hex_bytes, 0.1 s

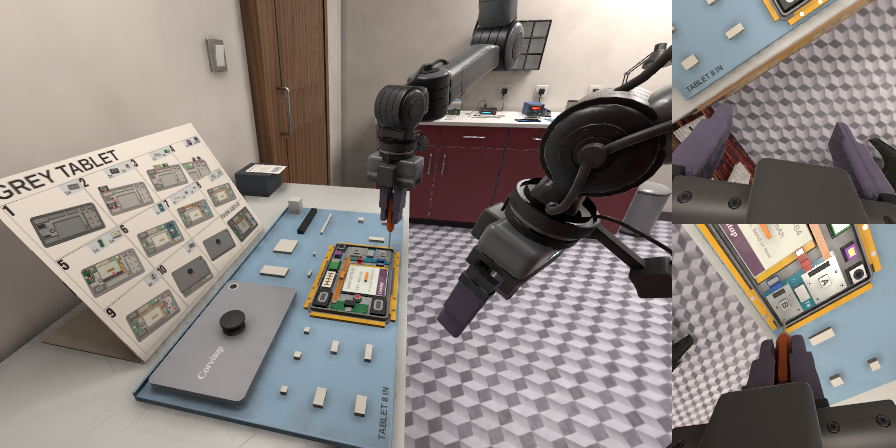R 110 286 578, 0 100 0, -84 0 54, 16. L 167 257 285, -16 96 23, 82 0 58, 94. Base. Camera 395, -1 47 88, 100 1 0

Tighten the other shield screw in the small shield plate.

8008008007FF7FFA5DDAB800800800800800800015800800800
